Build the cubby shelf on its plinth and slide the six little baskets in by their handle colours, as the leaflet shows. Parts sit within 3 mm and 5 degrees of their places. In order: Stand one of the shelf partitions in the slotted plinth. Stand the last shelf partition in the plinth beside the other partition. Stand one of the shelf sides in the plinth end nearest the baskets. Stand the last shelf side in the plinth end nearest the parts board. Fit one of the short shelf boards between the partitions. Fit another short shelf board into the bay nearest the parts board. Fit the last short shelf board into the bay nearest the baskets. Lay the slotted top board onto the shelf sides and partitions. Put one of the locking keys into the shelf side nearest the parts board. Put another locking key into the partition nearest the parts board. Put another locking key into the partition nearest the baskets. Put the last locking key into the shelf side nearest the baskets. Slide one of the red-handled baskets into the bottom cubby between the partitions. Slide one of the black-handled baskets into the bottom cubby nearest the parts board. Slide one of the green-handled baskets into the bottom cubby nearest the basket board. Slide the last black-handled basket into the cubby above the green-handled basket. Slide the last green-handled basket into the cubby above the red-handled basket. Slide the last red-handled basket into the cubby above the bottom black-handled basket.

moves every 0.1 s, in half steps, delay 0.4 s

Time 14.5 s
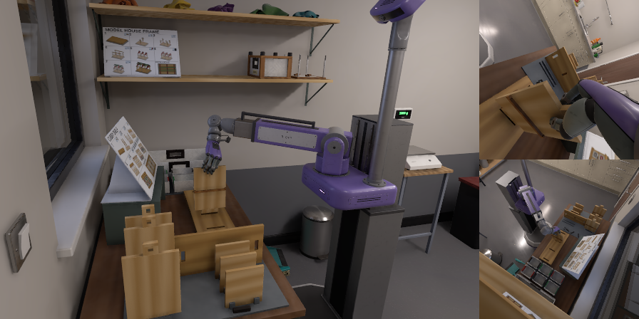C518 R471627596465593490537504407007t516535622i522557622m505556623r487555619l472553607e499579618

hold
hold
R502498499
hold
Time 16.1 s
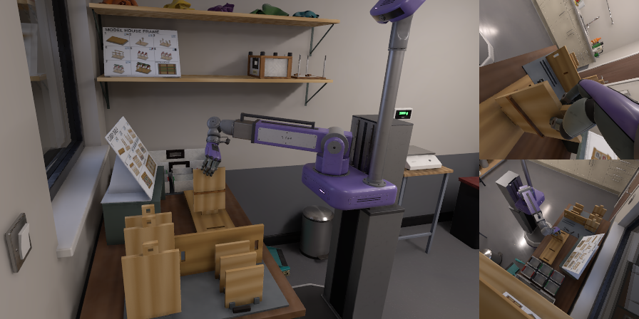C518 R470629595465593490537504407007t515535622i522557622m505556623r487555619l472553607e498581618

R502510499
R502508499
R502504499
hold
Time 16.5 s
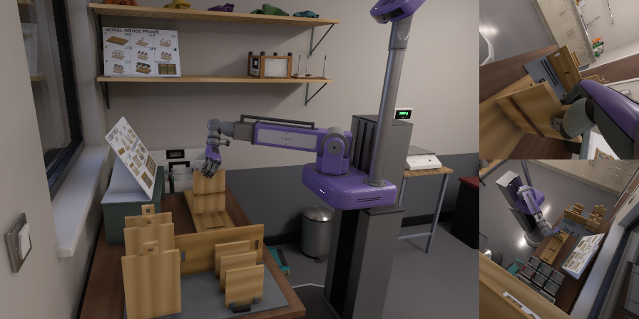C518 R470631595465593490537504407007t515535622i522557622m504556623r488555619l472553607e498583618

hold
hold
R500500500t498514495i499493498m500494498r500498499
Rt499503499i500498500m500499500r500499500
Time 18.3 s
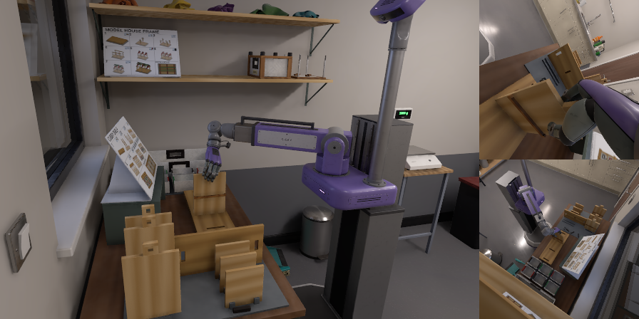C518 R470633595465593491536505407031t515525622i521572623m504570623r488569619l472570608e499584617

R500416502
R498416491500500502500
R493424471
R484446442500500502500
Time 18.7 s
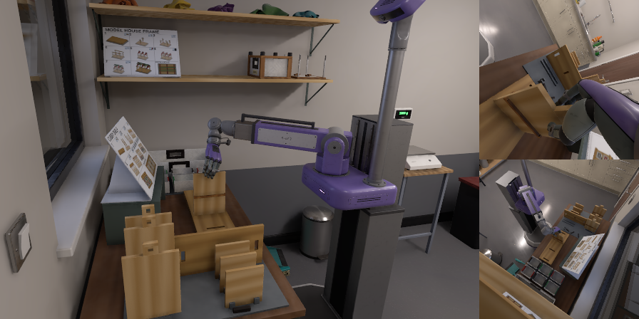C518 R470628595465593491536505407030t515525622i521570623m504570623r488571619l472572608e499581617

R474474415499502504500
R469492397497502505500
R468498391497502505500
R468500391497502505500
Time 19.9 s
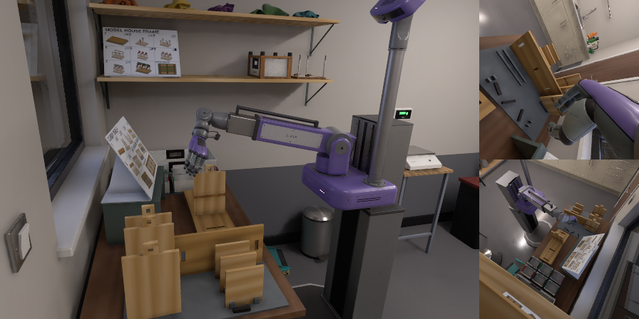C518 R456610548457590490533506406030t515525622i521570623m504570623r488571619l472572608e490566582

R468502393494502507500
R468502393494502509500
R468500393494502509500
R468500393494502507500
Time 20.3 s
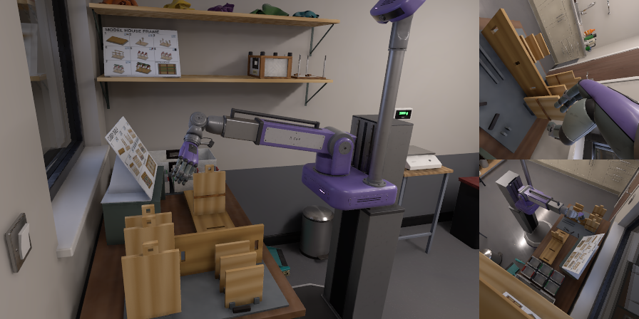C518 R449610525453588489532505405030t515525622i521570623m504570623r488571619l472572608e486567564

R468500393494502507500
R468502393494502507500
R470502393495502505500
R472508406495500505500
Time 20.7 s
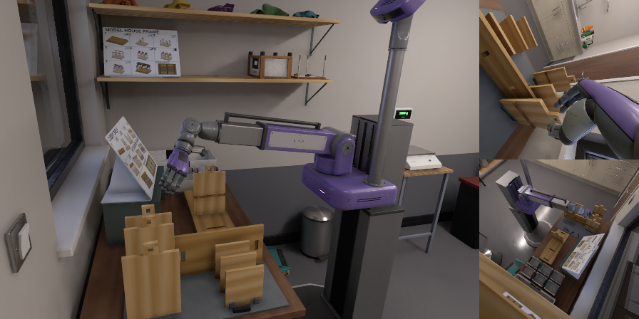C518 R443610503449585487530503405030t515525622i521570623m504570623r488571619l472572608e481568546

R479512431
R486512459497500503500
R496506483
R500502498
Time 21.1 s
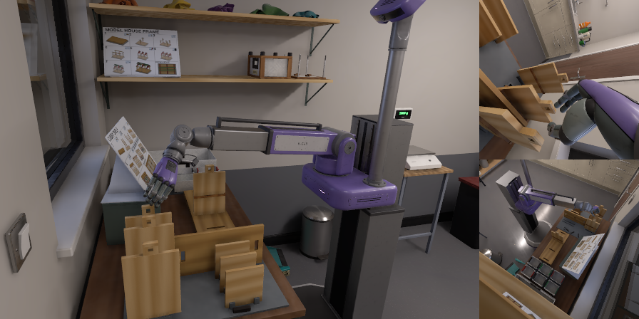C518 R436611481446583485528501404030t515525622i521570623m504570623r488571619l472572608e476569527

hold
hold
hold
hold
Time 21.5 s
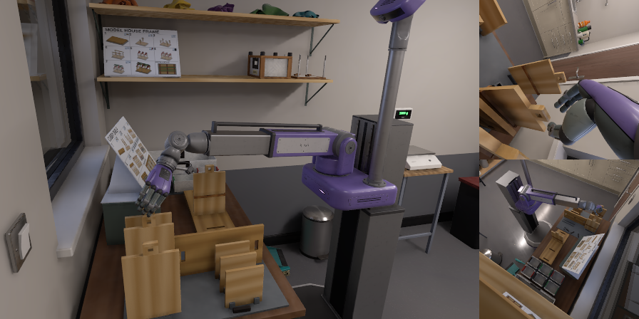C518 R434613473445582484528500404030t515525622i521570623m504570623r488571619l472572608e473572518

R503496505
R502496507
hold
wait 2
R501526502
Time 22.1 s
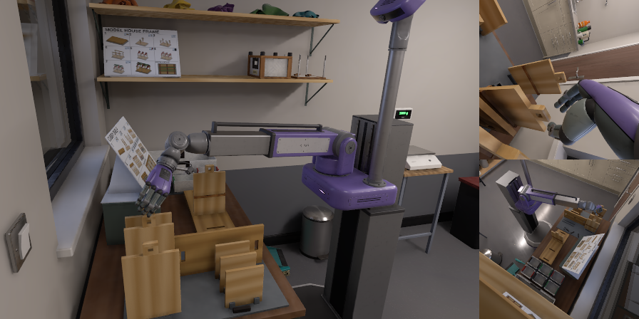C518 R434613473445582484528500404030t515525622i521570623m504570623r488571619l472572608e473572518

R501554502
R501576502
R501580502t500502500i500497500m500497500r500499500l500502500
R501572502t500505500i500494500m500494500r500496500l500498500
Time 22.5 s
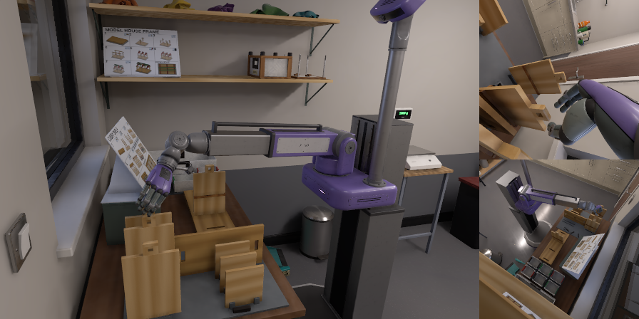C518 R434613473445582484528500404030t515525622i521570623m504570623r488571619l472572608e473572519

R501554502t500505500i500494500m500494500
R503530503t500505500i500494499m500494500r500496500l500497500
Rt500504500i500494499m500494500r500496500l500497500
Rt500504500m500494500r500496500l500497500
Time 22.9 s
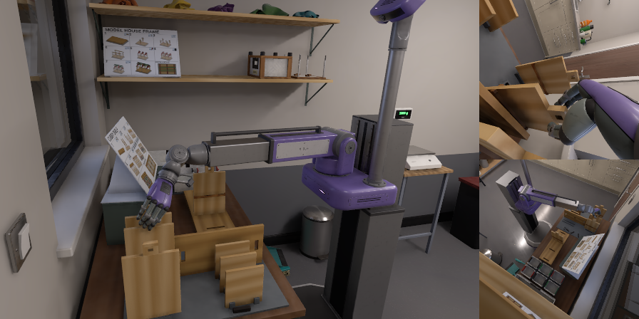C518 R433627473445582484529500404029t515525622i521569623m504569623r488570619l472573608e473584519

Rt500504500m500494500r500496500l500496500
Rt500504500i500498500m500494500r500496500l500496500
Rt500499500i500496499m500499499r500496500l500494500
Ri500496499r500496500l500493500
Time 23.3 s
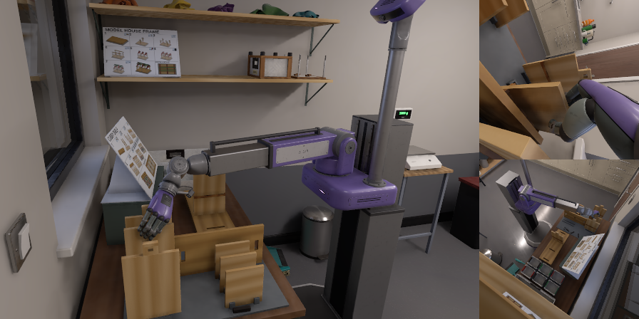C518 R434635473445582484529500404015t515531622i521561622m504561623r488565619l472569608e473591519

Ri500496499r500496500l500493500
Rt500508498i500499500m500496499r500494500l500492499
Rt501517495i500496499m500494499r500493500
Rt502524490i499491497m501492497
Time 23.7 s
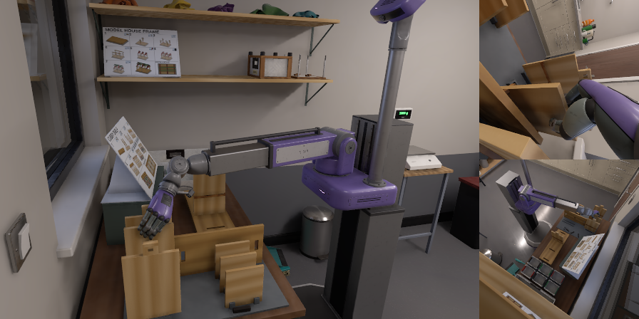C518 R434635473445582484529500404010t515533623i521558622m504557624r488560619l472564608e473591519

Rt503524490i499490497r500496498
Rt503524489i499489496m501491496r501494498l500498500
Rt503524490
hold
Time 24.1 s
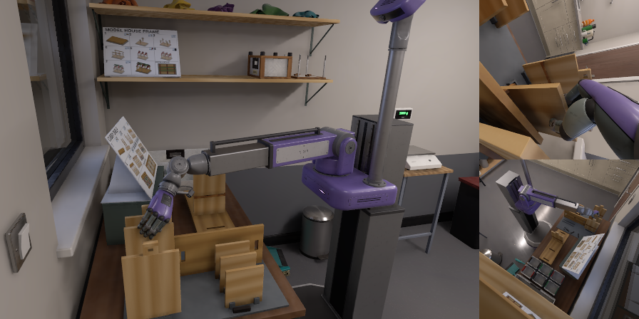C518 R434635473445582484529500404008t515533622i521557622m504556623r488555620l472555607e473591519

R501486502l501499500
R501464502
R501438504
R505416505t502524490r501493497
R506402510
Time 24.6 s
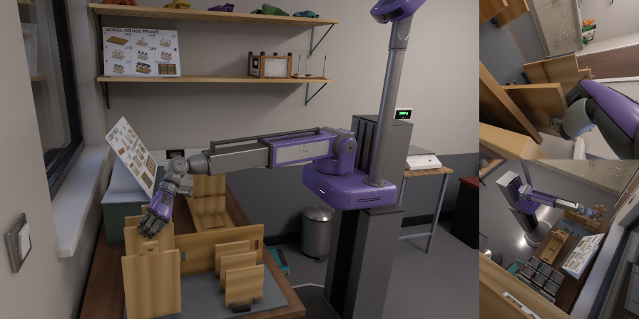C518 R434635473445582484529500404007t515534622i521556621m504555623r487555620l472552607e473591519

R507390514496500499500t500523490i500487496r500497499
R508384518496500501500
R511384523494500500500
R513386530494502500500
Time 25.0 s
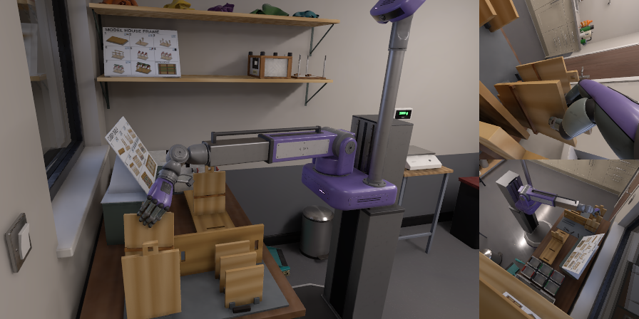C518 R434622473445582484529500404006t517535622i521557622m504554623r488551619l473552607e473582519

R515386537494502500500
R518390542493500502500t498523490i498489496
R519392548493500502500
R518396558494500500500
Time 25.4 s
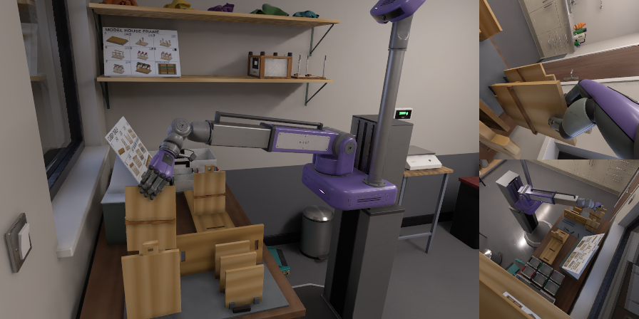C518 R435599477445581481529497404006t517534622i522556622m504554623r487552620l473552607e475564522

R517404570
R518416581
R518430591502500500500
R517446603504498499500
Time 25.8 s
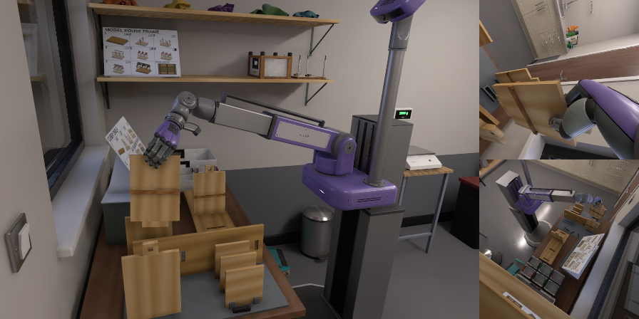C518 R439577486444580478528493404006t517534622i521557622m504554623r487552620l473552607e478546531

R515462611509498498500t498523490r501496498
R512476615511498499500
R511486616511498499500
R509494618510498501500
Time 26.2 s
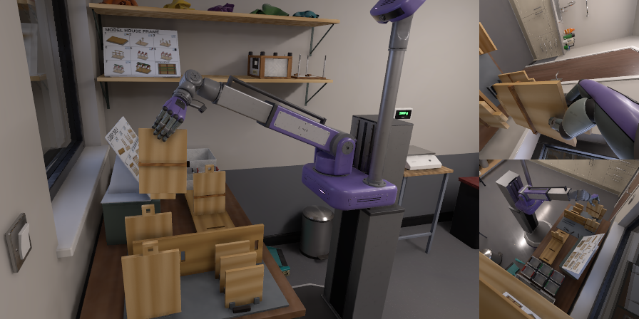C518 R442562502444580478528493404006t517534622i521557621m504554623r487552620l473552607e481532544

R509498618512498501500
R509500618512498501500
R511502618512498501500t497523490m500492496r500497499
R511506618510498501500
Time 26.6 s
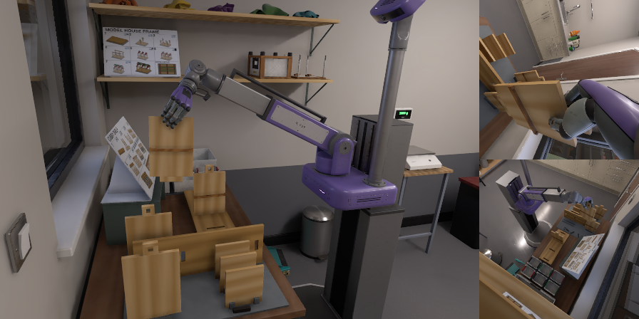C518 R444557525445582482530499405006t517534622i521557621m504554623r488551619l473552607e483526562

R511510618510498501500
R510516616508498500500
R512520615508498500500
R514528615
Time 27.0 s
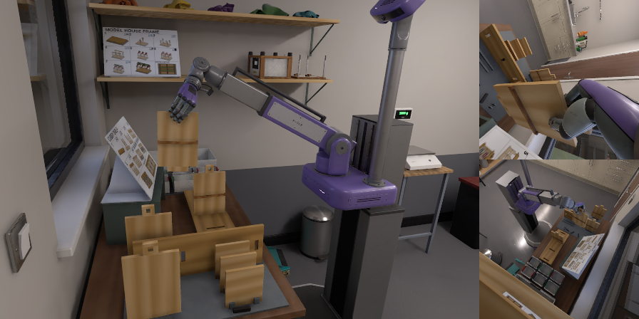C518 R446557549444582487531507405006t517534622i521557621m504554623r487552619l473552607e484524579

R514536613504498499500
R515544609505498497500t496523490r501496498
R517552603
R521562596500500498500
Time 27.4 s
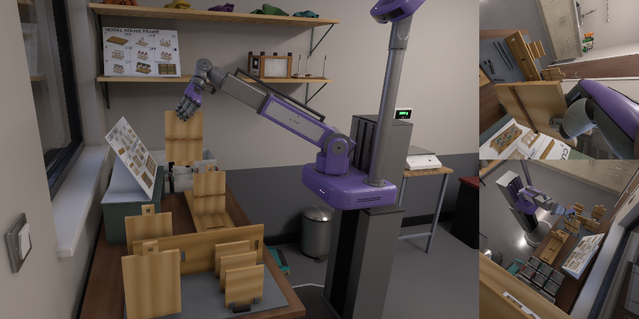C518 R447561573444582490533512406006t516534622i521557621m503554623r487552619l473552607e486525597

R522568590
R524576585499498498500
R523582578499498498500
R523586572496498499500
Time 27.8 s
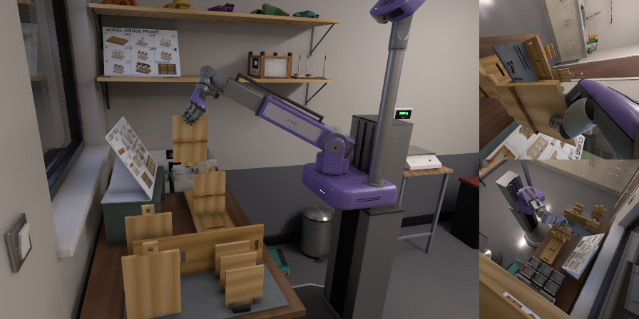C518 R450571594445583491534513407006t516534622i521556621m503554623r487552619l473552607e488532615

R522590566496500501500
R522594559
R522598553498500500500
R521602547496500499500
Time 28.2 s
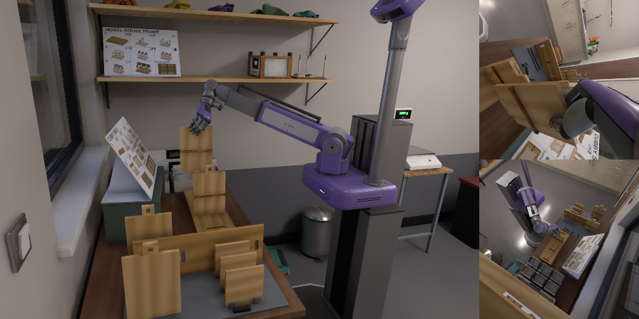C518 R455587611445583489535510407006t516534622i521556621m503554623r488552619l473552607e491546631

R517604537
R512594526498500500500
R509574515
R504548507t495523490m502491496
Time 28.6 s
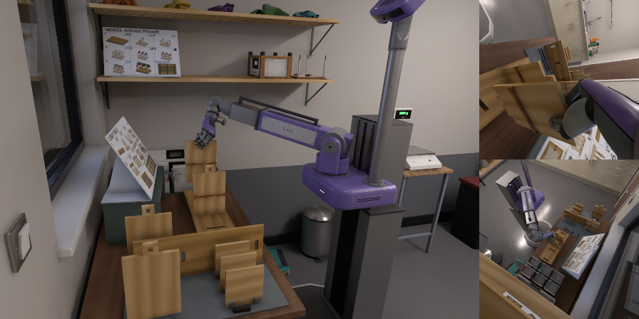C518 R458607623445582486536507407006t516534622i521556621m503554623r488552619l473552607e495563642

R504526501
R502510499
hold
hold
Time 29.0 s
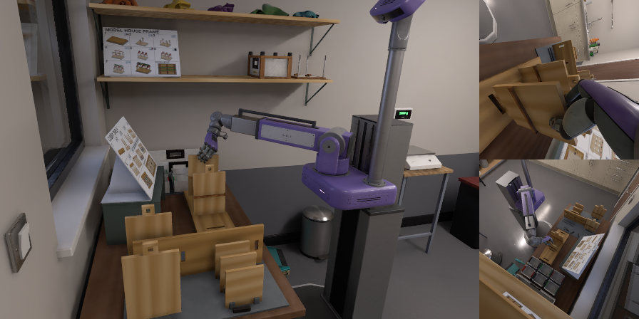C518 R460626628445582484536506407006t516534622i521556621m503554623r488552619l473552607e497580648

Ri500491497
hold
R500498498
R501498496
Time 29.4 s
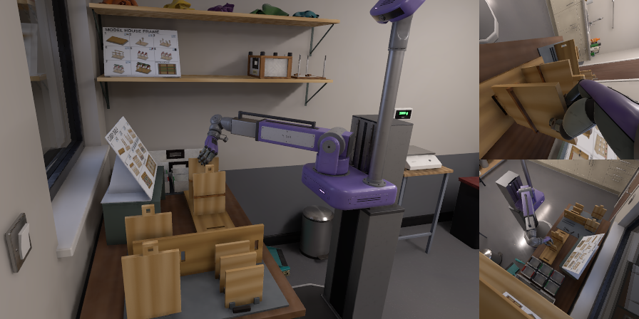C518 R461628628445582484536506407006t515534623i521556621m505554623r487552619l473552607e497584648

hold
hold
hold
R505500505
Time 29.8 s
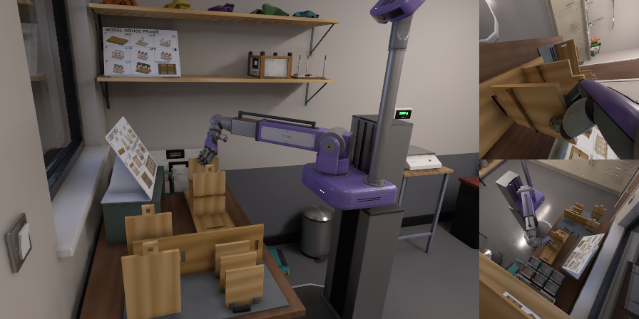C518 R460628628445582484536506407006t515533623i521556621m505554623r487552619l473552607e497583648

R506500510
R506500508
hold
hold
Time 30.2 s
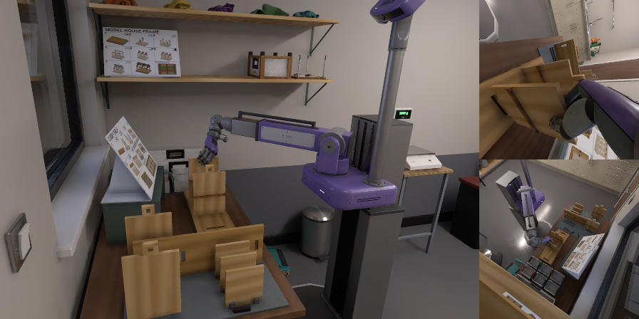C518 R460628628445582484536506407006t515533623i521556621m505554623r487552619l473552607e497584648

hold
R500498500
R500500500
R500504500
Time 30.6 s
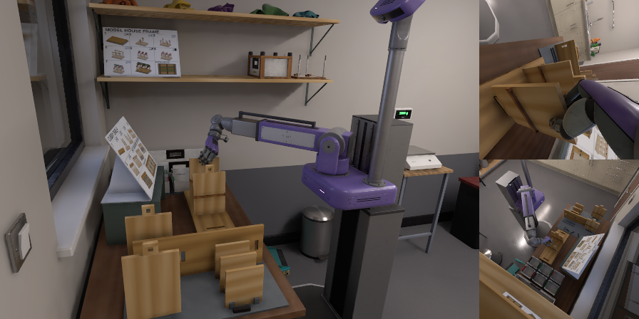C518 R461629629445582484536506407006t515533623i521556621m505554623r487552619l473552607e498584649

R502506499
R502508499t497524489i499492497
R502510499
R500510498
R501508496502500500500
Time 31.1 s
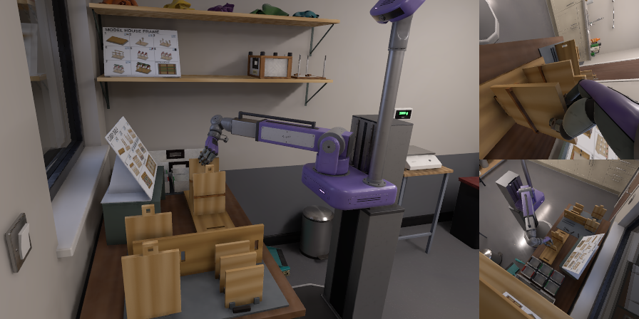C518 R461629629445582484536506407006t515533623i521556621m505554623r487552619l473552607e497584649

R501508494504500499500
R502508492
R500508492504500499500
R500508494
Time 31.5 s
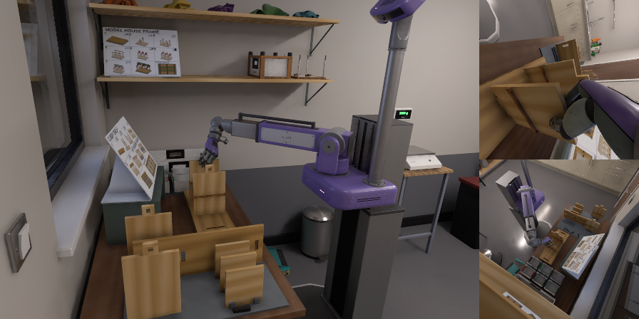C518 R461632629445582484536506407006t515534623i521556621m505554623r487552619l473552607e498586649

R501506494
R501502496502500500500
hold
hold
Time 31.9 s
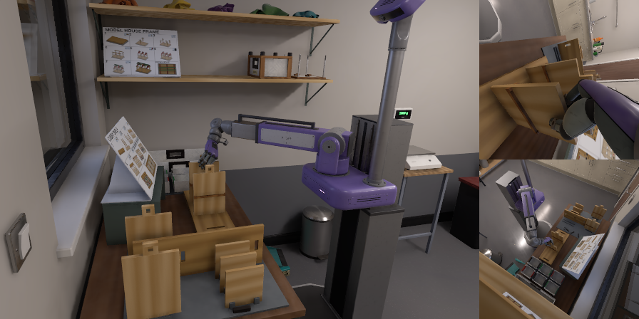C518 R461634628446583487536508407006t515534623i521556621m505554623r487552619l473552607e497587647

hold
hold
R502500500m500490495
hold
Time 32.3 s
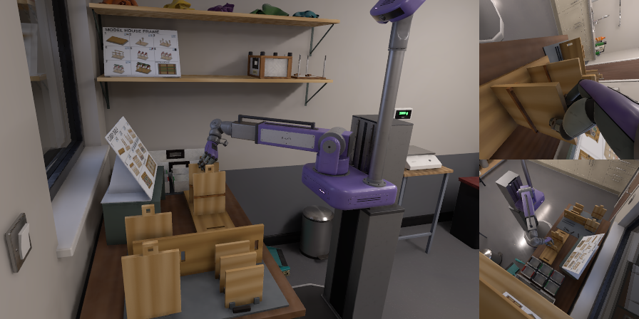C518 R461635627446583488536510407006t515534623i521556621m505554623r487552619l473552607e497588645

R500500500
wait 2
Rt498515495i500495499m500494497r501497499
Rt500503500i500499500m500499500r500499500
Rt500499500i500501500m500501500r500501500
Rl500501500
Rt500500499i500501500m500501500r500502500l500502500
Rt500500499i500501500m500501499
Rt500497499i500504501m500505500r500504500l500505501
Rt500494499i500509501m500510500r500510500l500507501
Rt500493500i500511501m500512500r500512500l498515501
Rt500495500m499510500l500513500
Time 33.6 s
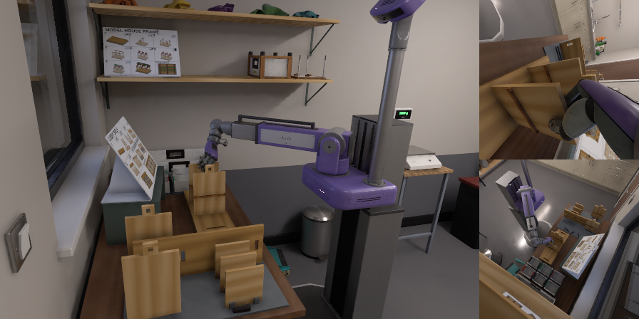C518 R461635627446583488536510407011t515531623i521557622m505556623r488554620l473553607e497588645

Rt500499500m499505500r500508500l500509500
Rl501505500
hold
Ri500501499
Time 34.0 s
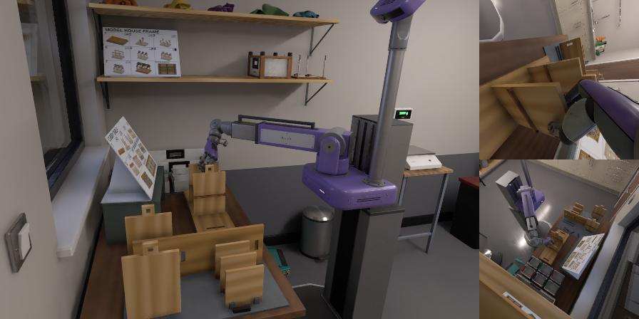C518 R461635627446583488536510407027t515525622i521567623m505567623r487564620l472565608e497588645

R502484500l500501500
R500458500
R500432500
R500416498
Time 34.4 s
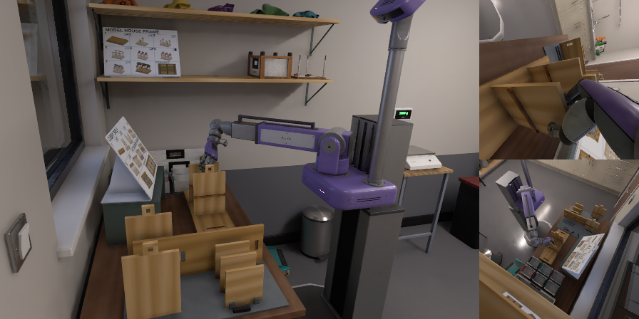C518 R461635627446583488536510407030t515525622i521569624m504570623r487570620l472572608e497588645

R499414489
R495422472
R488444443500500498500
R479468412499502496500
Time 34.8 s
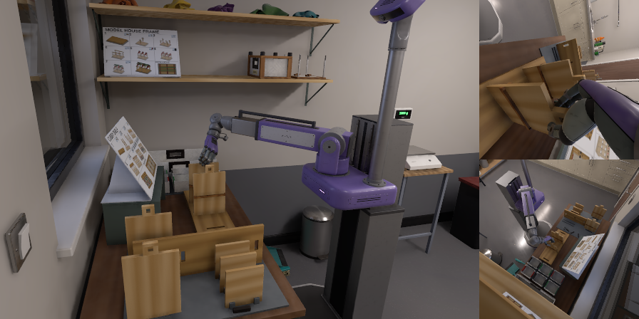C518 R461625627446583488536510407030t515525622i521570623m504570623r487571620l472572608e497582645

R473486394499502496500
R473494388499502496500
R471496387499502496500
R473496388499502496500
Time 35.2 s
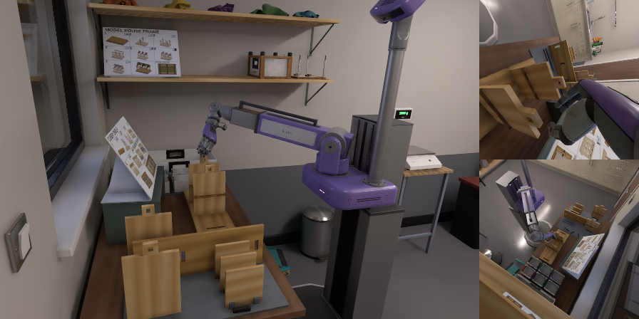C518 R459611619447584488536510407030t515525622i521570623m504570623r487571620l472572608e496569640

R473496388499500496500
R473496388497500495500
R472496390497502495500
R472498390497502495500
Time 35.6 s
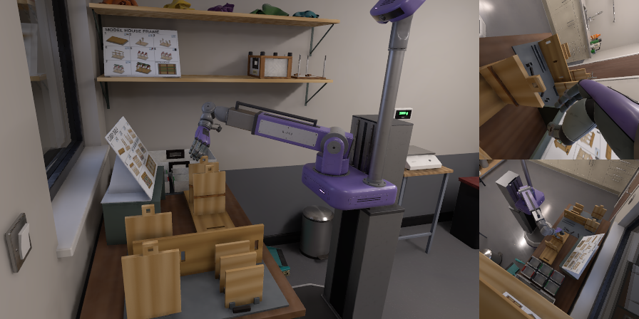C518 R453610596450586490534509406030t515525622i521570623m504570623r487571620l472572608e491567622

R472498390499502496500
R473498388497502495500
R471496387497502495500
R471498389497502495500
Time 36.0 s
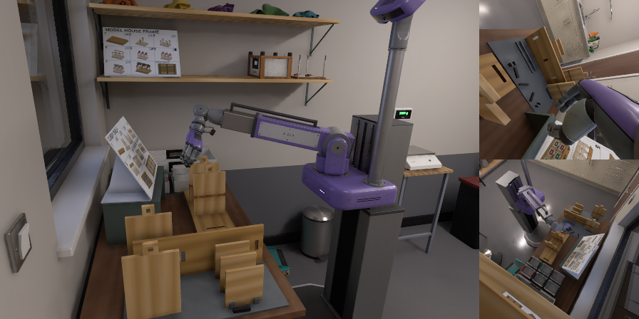C518 R448610573453588490533507406030t515525622i521570623m504570623r487571620l472572608e485566603

R472498390497502495500
R472500390497502495500
R472498390497502495500
R473500388497502495500
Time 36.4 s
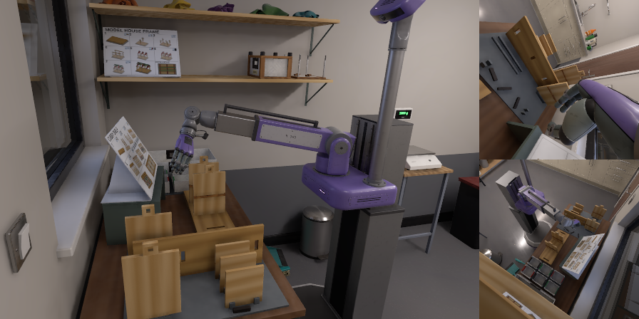C518 R442609550456589490532505405030t515525622i521570623m504570623r487571620l472572608e478565584

R472500390497502495500
R472500390497502495500
R472498392497502495500
R472500390497502497500
